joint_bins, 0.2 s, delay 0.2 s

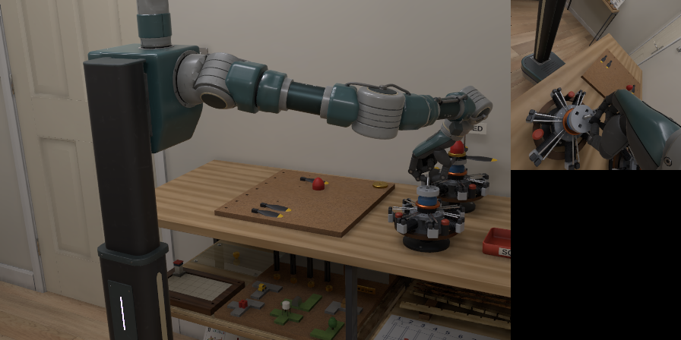R joints 45 75 -47 59 113 -94 -114, 429 -528 153, 6 -7 -100, -6 100 -7, 2, tips 17 34 106, 18 57 108, 6 45 63, -10 43 56, -22 41 51. Torso joints 777. Base. Camera -1105 -952 695, 82 49 -30, 50 -86 -5

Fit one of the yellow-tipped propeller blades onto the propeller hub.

127 128 128 129 128 129 128 0 128 128 128 128 128 128 128 128 128 128 128 128 128 128 128 128 128 128 128
